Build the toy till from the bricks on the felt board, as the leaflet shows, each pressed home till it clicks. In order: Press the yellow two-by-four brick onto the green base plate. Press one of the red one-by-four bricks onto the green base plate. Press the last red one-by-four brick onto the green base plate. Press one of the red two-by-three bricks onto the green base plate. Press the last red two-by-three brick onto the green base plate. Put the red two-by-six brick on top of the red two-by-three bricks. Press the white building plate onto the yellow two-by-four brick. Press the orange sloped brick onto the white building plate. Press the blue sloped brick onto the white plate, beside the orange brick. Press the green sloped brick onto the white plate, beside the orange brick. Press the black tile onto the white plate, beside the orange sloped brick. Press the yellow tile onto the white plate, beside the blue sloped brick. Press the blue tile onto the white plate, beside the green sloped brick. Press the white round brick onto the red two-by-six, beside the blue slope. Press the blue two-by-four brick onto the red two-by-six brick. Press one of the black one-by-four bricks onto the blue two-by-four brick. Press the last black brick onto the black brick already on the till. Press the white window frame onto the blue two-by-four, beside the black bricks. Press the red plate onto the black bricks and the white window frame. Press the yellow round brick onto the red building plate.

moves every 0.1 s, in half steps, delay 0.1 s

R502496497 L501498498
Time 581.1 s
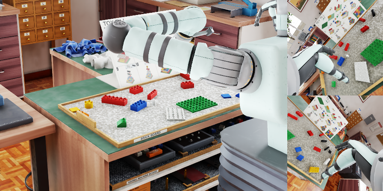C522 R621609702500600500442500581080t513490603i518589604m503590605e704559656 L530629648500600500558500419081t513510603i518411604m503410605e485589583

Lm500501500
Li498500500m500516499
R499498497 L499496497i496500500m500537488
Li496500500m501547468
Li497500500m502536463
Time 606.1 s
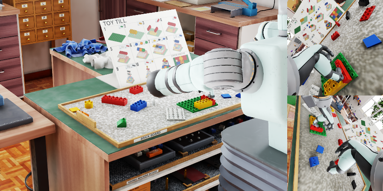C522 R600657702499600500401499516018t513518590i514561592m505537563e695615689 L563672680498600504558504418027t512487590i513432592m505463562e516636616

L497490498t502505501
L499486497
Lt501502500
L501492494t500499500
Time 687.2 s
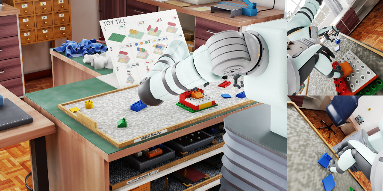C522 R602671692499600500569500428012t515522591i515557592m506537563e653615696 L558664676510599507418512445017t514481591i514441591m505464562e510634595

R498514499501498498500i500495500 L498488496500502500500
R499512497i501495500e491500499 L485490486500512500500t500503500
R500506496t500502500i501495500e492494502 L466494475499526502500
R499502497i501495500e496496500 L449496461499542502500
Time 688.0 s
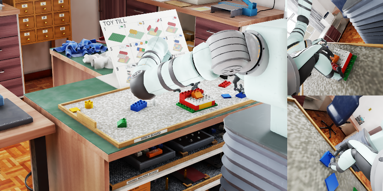C522 R601675692500600500570500429001t515528591i516546592m506537563e652615696 L539663663509600502401509495024t514486590i513435591m505464562e503627592

R501498498t500502498i500497498m500500498 L427502446500564504500
Rm500500497 L427502446500564504500
Rt501504498i501496498 L426504445500562504500
R501492498m500500497 L426506445501562506500
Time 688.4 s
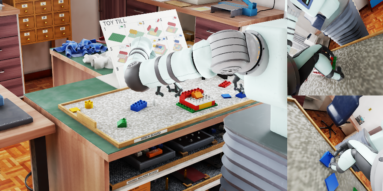C522 R601675692500600500570500429000t515528590i516546592m506537560e652615696 L523664651507600498409507541024t514486590i513435591m505464562e499620592

R501484498 L426506445501564506500
R501474498t500504499m500500497 L427508443501564506500e480460495
R500468496500502500500 L427510443501562506500e476454490
R493472493500516500500 L427510443501562506500e476460485
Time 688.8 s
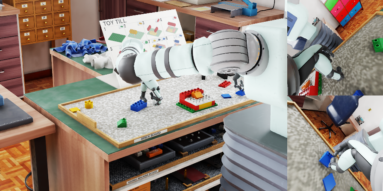C522 R601671692500600500570500429000t515528590i516545592m506537557e652613697 L508666641503600498434503575024t514486590i513435591m505464562e495615590

R484482492500530500500 L429510444502562504500e479468480
R474486489500546500500 L434510450502556501500e482476475
R467486485500558500500 L443510456501550503500e487486476
R466488484500564500500e509520494 L456512464501538503500e489494479
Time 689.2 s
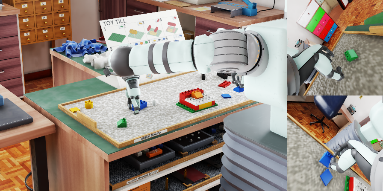C522 R597667690501600500548500412000t515528591i516545592m506537557e653611697 L493669630501600499472501596024t514486590i513435591m505464562e490607585

R466488484499568502500 L471510475502526501500e495498485
R464488482501568503500 L487506487e499500494
R463486484502568501500
R466488484499568502500
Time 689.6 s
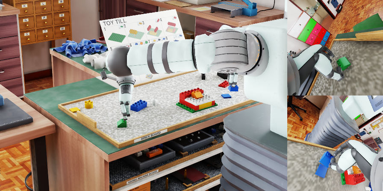C522 R588665686501600501498501400000t515528591i516545592m506537557e656614696 L487671626501600500488500599024t514486590i513435591m505464562e488606581

R464486485499568502500
R463486484499568502500
R464488482501568503500 L501496498500502500500
R466488484502566501500
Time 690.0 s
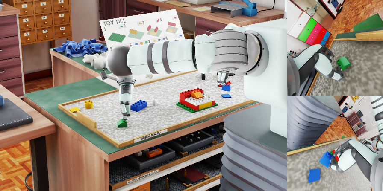C522 R580663683501600500448500415000t515528591i516545592m506537557e660616695 L487671626501600500488500599024t514486590i513435591m505464562e488606581

R464486482500566500500
R464486482499568502500
R464486482501568503500
R464488482502568501500
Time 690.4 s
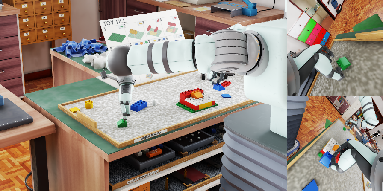C522 R570660680501600500409501457000t515528591i516545592m506537557e663616695 L487671626501600500489500599024t514486590i513435591m505464562e488606581

R464488482502568501500e477508500
R463490480499568502500e467518496
R464492482499568502500e456522494
R464494482502568501500
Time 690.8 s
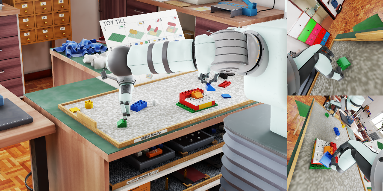C522 R563659676500600500400500502000t515528591i516545592m506537557e659617695 L487671626501600500489500599024t514486590i513435591m505464562e488606581

R464498482502568501500
R463498484500568500500
R464498482500568500500
R467496485502562501500
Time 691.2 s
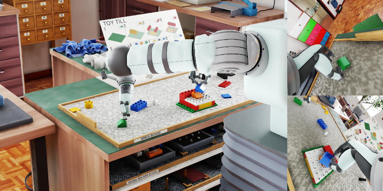C522 R553659673500600500417500556000t515528591i516545592m506537557e640623692 L487671626501600500489500599024t514486590i513435591m505464562e488606581

R473498486502554501500
R480502487500542500500
R486508492500528500500
R495514497500514500500
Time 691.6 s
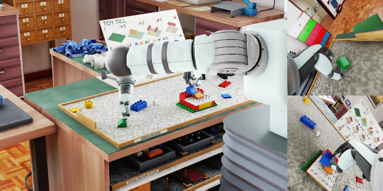C522 R548660670500600500440500580000t515528591i516545592m506537557e628625687 L487671626501600500489500599024t514486590i513435591m505464562e488606581

R501518498
R504518498
R504516500
R503508499
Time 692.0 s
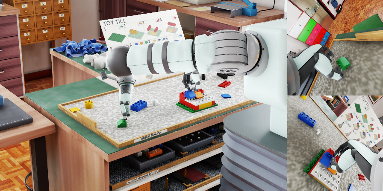C522 R548664670500600500441500581000t515528591i516545592m506537557e628627686 L487671626501600500489500599024t514486590i513435591m505464562e488606581

hold
R503498499
hold
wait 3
Rt502504498m500500499
